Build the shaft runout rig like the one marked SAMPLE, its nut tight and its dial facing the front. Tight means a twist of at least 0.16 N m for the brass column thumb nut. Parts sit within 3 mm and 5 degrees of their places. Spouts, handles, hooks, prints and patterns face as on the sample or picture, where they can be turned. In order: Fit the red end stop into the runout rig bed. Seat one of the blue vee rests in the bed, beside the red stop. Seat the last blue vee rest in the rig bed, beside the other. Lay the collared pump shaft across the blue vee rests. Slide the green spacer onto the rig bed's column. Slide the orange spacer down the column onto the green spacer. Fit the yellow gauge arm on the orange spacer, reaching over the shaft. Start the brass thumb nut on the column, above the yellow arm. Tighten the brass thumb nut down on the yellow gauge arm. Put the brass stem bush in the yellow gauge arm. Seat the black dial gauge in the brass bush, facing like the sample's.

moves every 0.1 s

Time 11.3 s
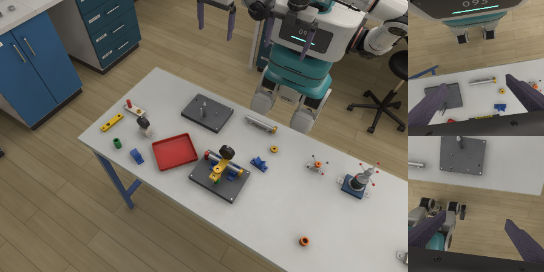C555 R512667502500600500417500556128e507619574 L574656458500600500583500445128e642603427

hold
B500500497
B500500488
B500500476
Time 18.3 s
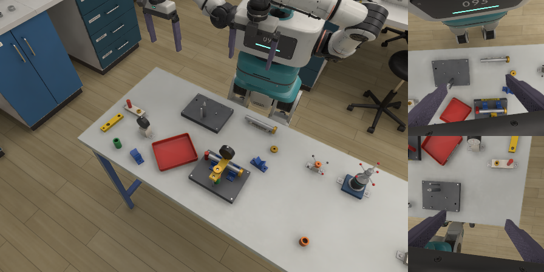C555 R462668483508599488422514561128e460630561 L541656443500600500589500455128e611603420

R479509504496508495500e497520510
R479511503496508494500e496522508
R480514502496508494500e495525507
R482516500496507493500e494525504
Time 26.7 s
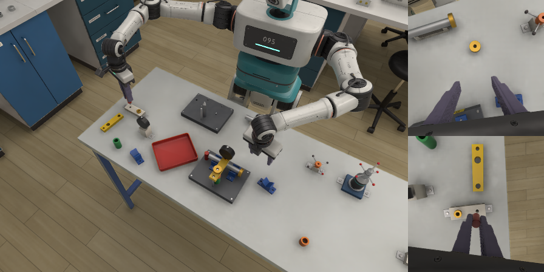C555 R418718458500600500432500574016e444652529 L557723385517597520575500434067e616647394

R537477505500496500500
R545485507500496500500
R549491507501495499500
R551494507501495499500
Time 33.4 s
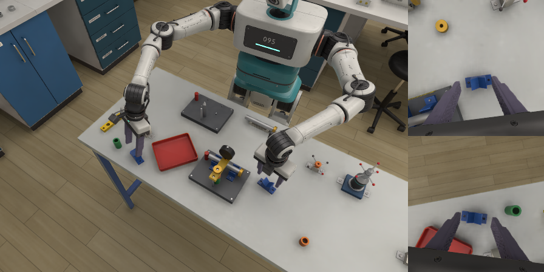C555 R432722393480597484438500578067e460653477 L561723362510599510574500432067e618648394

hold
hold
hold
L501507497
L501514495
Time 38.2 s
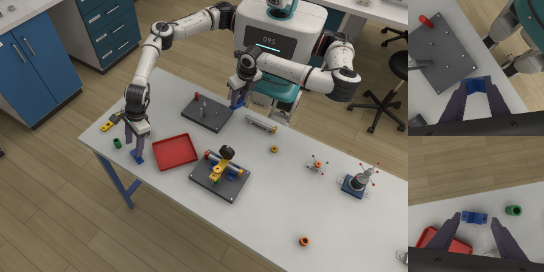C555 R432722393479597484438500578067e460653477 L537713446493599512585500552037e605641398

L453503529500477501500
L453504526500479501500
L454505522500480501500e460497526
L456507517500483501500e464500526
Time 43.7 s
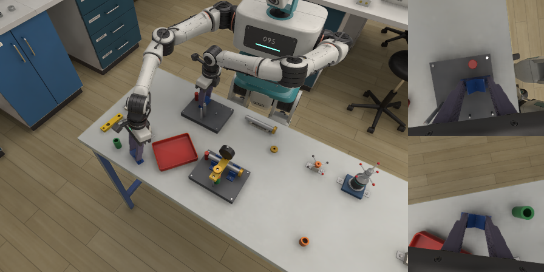C555 R432733392480597484438500578037e461658476 L501727462488599507554500584049e572646418

R500492500 L501471499
R501483500 L505459497
R509473498500502500500 L514455491499500499500
R519467496500504500500 L525460484
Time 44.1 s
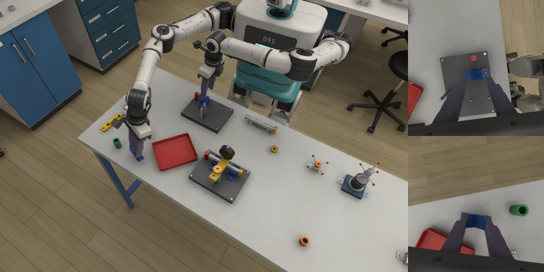C555 R434725392480597484439500580037e461655476 L505709459489599507554500584049e576638417

R533470494500508500500 L535471478499500498500
R543476494500513500500 L541481474
R549483495500516500500 L544490472499500498500
R551486497500517500500 L545497471499500497500
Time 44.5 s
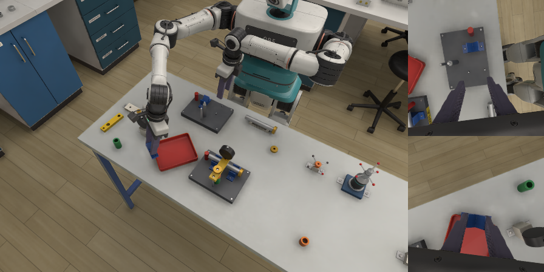C555 R453715389477597489456500590037e465649473 L523701448490599505553501584049e592633407

R553490502500517500500 L546501471499500497500
R553492506500517500500 L546502471499500497500
R553494511500518500500 L546502471499500497500
R552495515500518500500 L546503471499500497500e546501489
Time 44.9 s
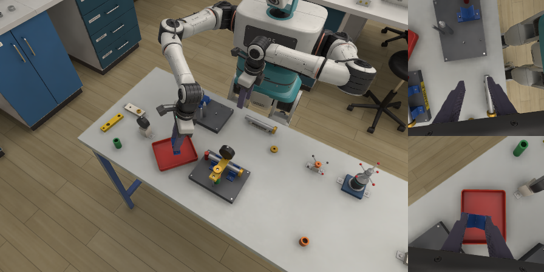C555 R476712393474596495481500598037e471644468 L543702435493600504553500584049e612634399

R550498521500517499500 L545503471499500497500
R547499526500517499500e507490497 L545503471499500497500
R544499532500518499500 L545504471498500497500
R541500537501518500500 L545504471
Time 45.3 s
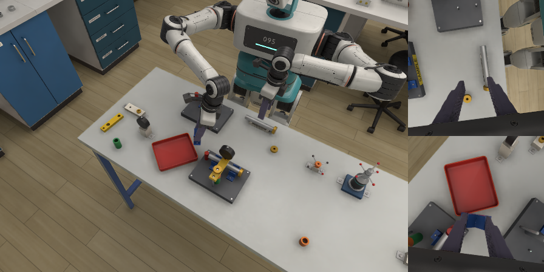C555 R497712405474597501507501600037e473641467 L563704422496600502554500584049e634637396

R536500542500518500500 L545504472499500497500
R532502545500518499500 L545505472499500497500
R527503548501518499500 L543505472e545508512
R524503550501517499500 L540505474499500498500e541508513
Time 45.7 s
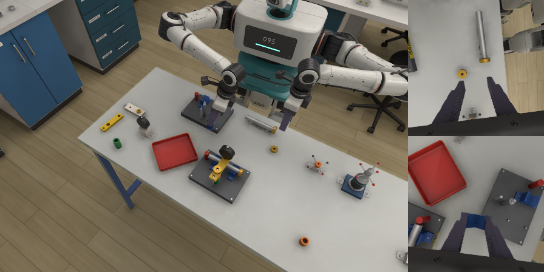C555 R510713425475597508533501594037e472639469 L582706410499600501554500584049e655642399

R520504549501517499500 L529504481
R516506547501516499500 L518503488
R512508543501512500500 L508501494
R510510539501508500500e494499507
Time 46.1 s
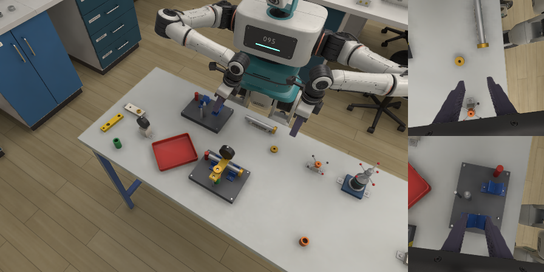C555 R516716444477597513551501586037e468638473 L589707405500600501554500584049e664645403

R507514529501505499500e495502505 L500500500
R504516519500503499500
R502514509
R501510502
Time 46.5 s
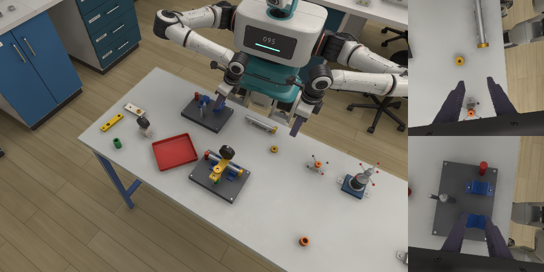C555 R518723452478597514554500584037e466640474 L589707405500600500554500584049e664645403

R500505499
hold
R500499500
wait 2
R500500501
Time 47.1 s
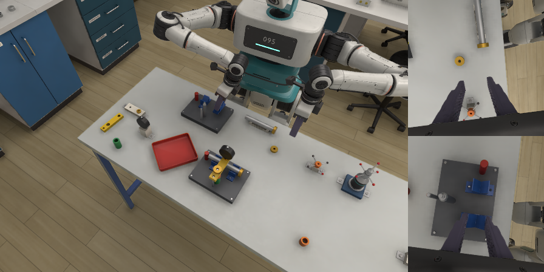C555 R518724451479597514554500584037e466640474 L589707405500600500554500584049e664645403

R501501501500500501500
R501502501
R500502500
R500503500
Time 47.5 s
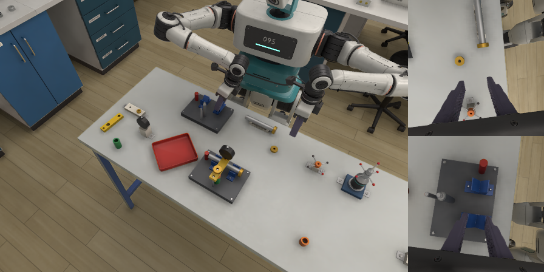C555 R518725452478597514554501584037e467641473 L589707405500600500554500584049e664645403

R500504500
R500504500
R500504500
R500504500
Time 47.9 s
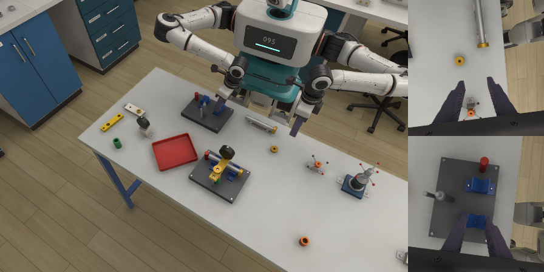C555 R518727452478597514554501584037e467642473 L589707405500600500554500584049e664645403

R500504500
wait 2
R500501500
R500500500500500500512
hold
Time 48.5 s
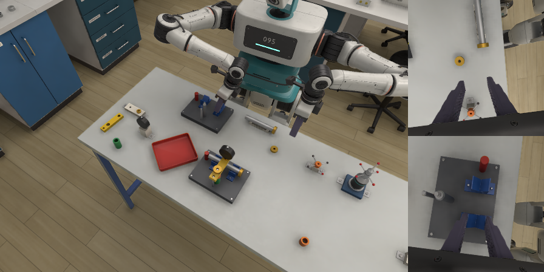C555 R518727452478597514554500584037e467642473 L589707405500600500554500584049e664645403

hold
hold
hold
hold
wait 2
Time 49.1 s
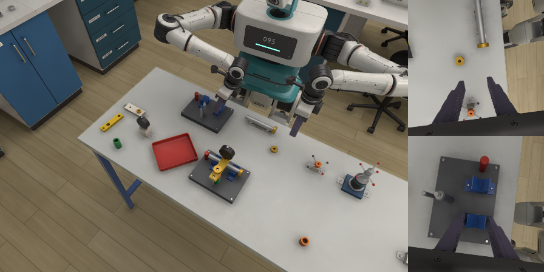C555 R518727452478597514554500584049e467642473 L589707405500600500554500584049e664645403

R500492500
R500482500500499500500 L499500501
R499468500 L495500506
R496457499500497500500 L488500513500500501500
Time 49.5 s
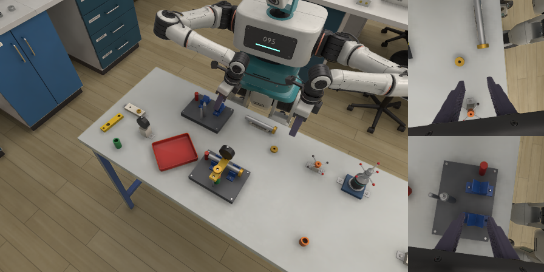C555 R518720452478597514553500585049e466639474 L588707406500600500554500584049e663644402

R488451495500493500500 L477500523502500503500
R479453492501489500509e493479520 L468501533503500505500
R468461487501486500500 L463504538504500506500
R460471484500484501500e487489526 L463508538504500507500e469496491
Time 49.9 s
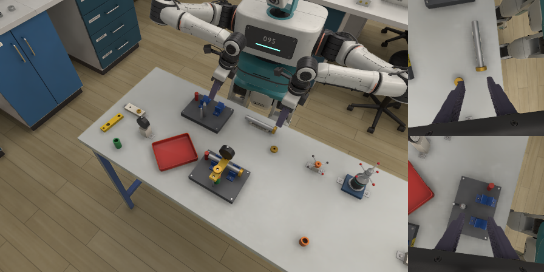C555 R509700448477597510540500592049e463630483 L576707419494600504554500584049e653642398

R454482481500483501500e487492527 L466515534504500507500e472501492
R451489480500483501500e486501524 L473520528504500506500
R449496479500483500500e486509520 L483524518503500504500
R449500478500483500500 L491524508
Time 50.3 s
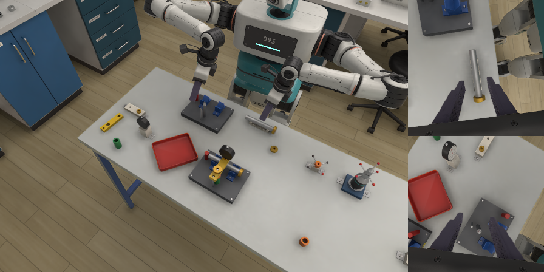C555 R488694439475597504516500599058e456631494 L564716431486599509553500584049e642645395

R449501478500483501500 L497519503
R450502479500483501500 L500512501501500501500
R450503479500483501500 L500506500
R449503478499483501500
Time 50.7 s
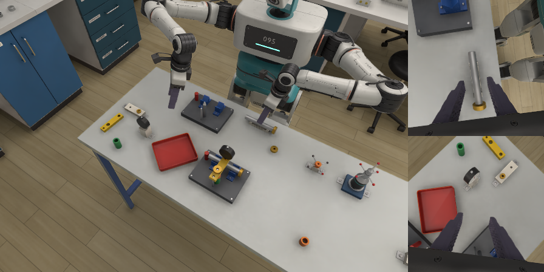C555 R466695430475597498490499600058e452636500 L563722432485598510553500585049e641648394

R450505478499483501500
R450506479500483501500
R450508478500483501500
R451509478499483501500
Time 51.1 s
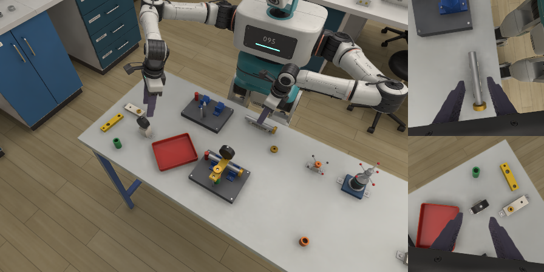C555 R444697421476597492466499594058e450640501 L563722432485598510553500585049e641648394

R452511478499483500500
R452514478499483501500
R455518479499483501500
R460521481499485501500
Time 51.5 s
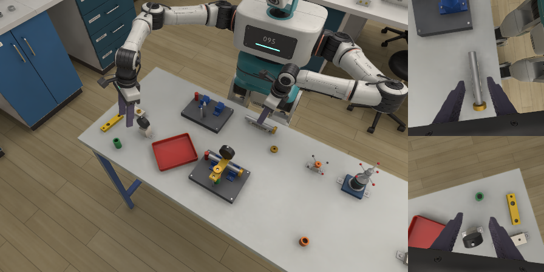C555 R423703413479597486443500582058e451645496 L563722432485598510553500585049e641648394

R467526484499488501500
R474529487500492501500
R484529491500495501500
R494527494
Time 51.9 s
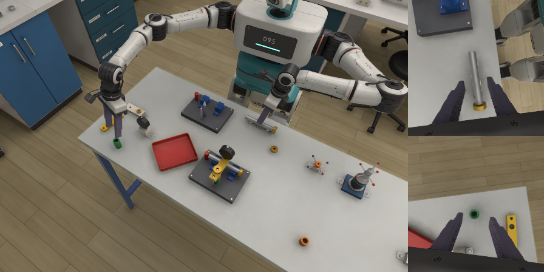C555 R411715408481597484433500574058e453652488 L563722432485598510553500585049e641648394

R499520497
R500512498
R500506499
hold
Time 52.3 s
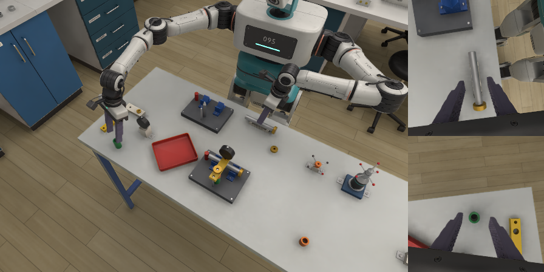C555 R411721407481597483433500574058e453655488 L563722432485598510553500585049e641648394

hold
hold
L501508499
L501516498499500500500
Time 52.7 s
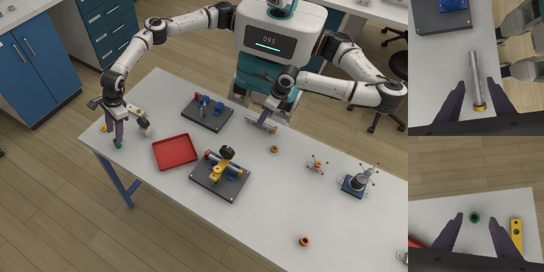C555 R411721407481597483433500574058e453655488 L564724432485598510553500585049e641649394

L501520499
L500520499
L500516500
L500510500
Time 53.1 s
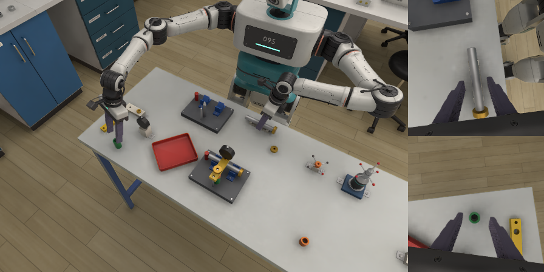C555 R411721407481597483433500574058e453655488 L564731431485599509553500585049e641653394

hold
hold
hold
L500500499500500500460
L500500499500500500460
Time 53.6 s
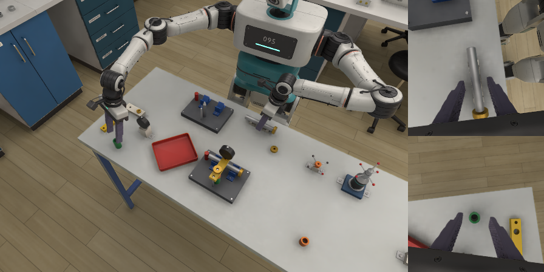C555 R411721407481597483433500574058e453655488 L564732431485599509553500585049e641654393

L500500500500500500460
hold
L500500500500500500471
hold
hold
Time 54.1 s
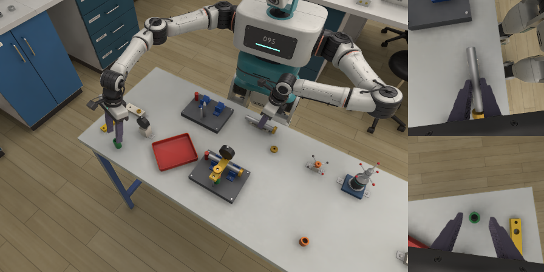C555 R411721407481597483433500574058e453655488 L564732431485599509553500585019e641654393

hold
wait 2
L499493500
L499484500
L495474503e497483501
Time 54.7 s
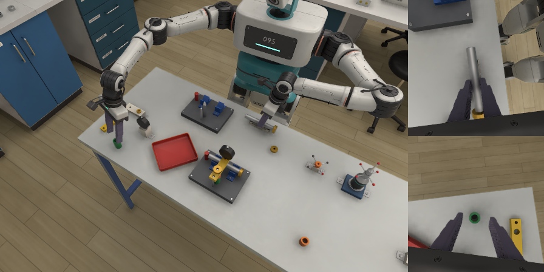C555 R411721407481597483433500574058e453655488 L563730431485599509553500585019e641652394

L489467506e489479501
L475467511e472480500
R500500500 L463473517e456482501
L456480521e448484504
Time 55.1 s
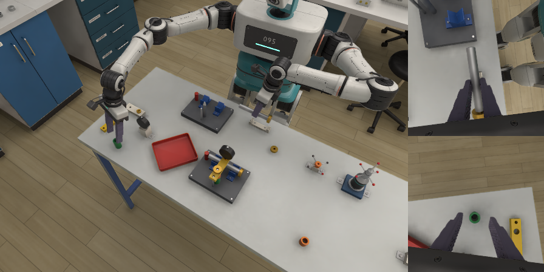C555 R411721407481597483433500574058e453655488 L553716436486599509553500584019e629644394

L454485522
L454487522
L454489522
L453492521
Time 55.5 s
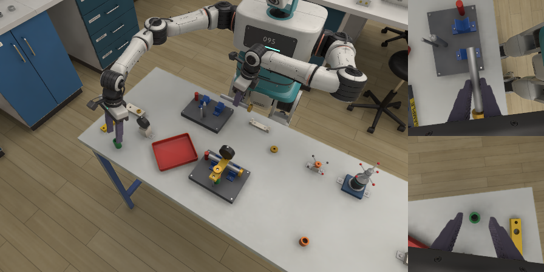C555 R411721407481597483433499574058e453655488 L533711446486599509553500585019e605640399

L453495521
L457499520
L463505518
L474513511
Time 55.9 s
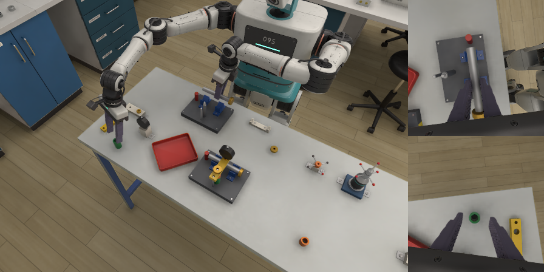C555 R411721407481597483433500574058e453655488 L515711454486599509553500585019e587640407

L486518505
L495516501
L499510500
hold
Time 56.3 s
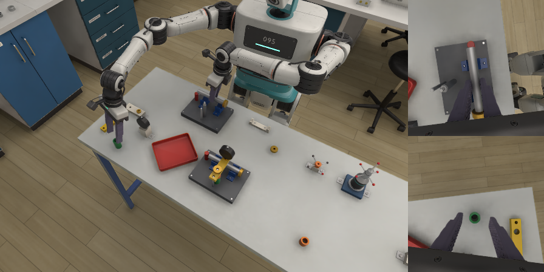C555 R411721407481597483433500574058e453655488 L511718456485599509553500585019e583644409

hold
hold
hold
L500501500
L500504500
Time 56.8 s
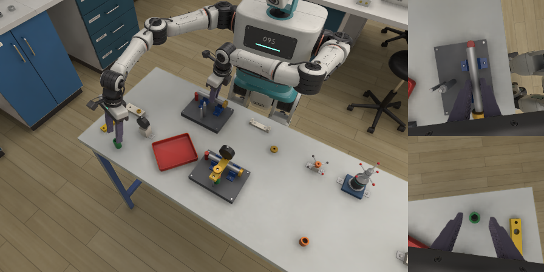C555 R411721407481597483433500574058e453655488 L511719456485599509553500585019e583644409

L501508500
L501510500
L500509500
L500508500
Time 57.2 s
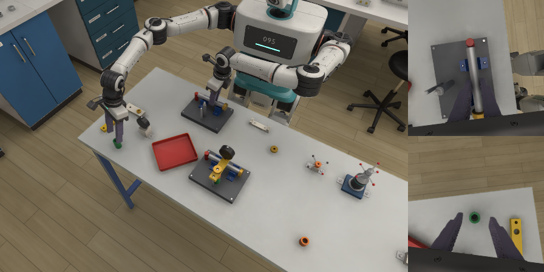C555 R411721407481597483433500574058e453655488 L511722456485599509553500585019e583646409

L500505500
L500503500
hold
hold
hold
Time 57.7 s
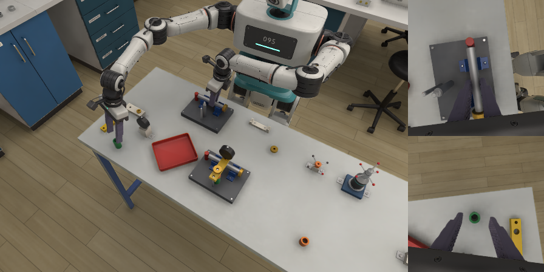C555 R411721407481597483433500574058e453655488 L511724456485599509553500585019e583647409

R500508498 L500501500500500500513
R499517496
R499523497
R499523498499500500500
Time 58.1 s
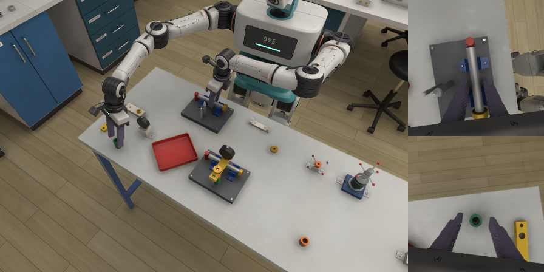C555 R410729406481597483433500574058e454658486 L511725456485599509553500585032e583647409

R500517499
R500510500
R500504500
hold
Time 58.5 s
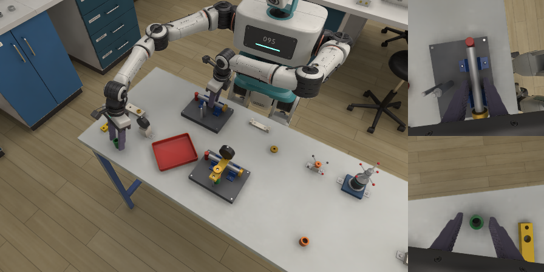C555 R410732406481596482433500574058e454660486 L511725456485599509553500585032e583647409

hold
R500500500500500500460
R500500500500500500460
R500500500500500500460
R500500500500500500460
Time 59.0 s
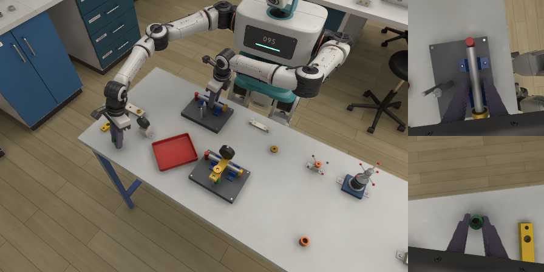C555 R410732406481596482433500574026e454660486 L511725456485599509553500585032e583647409

R500500500500500500474
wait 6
R500492500 L500493500
R500483500 L501484499
R503468501 L504476496
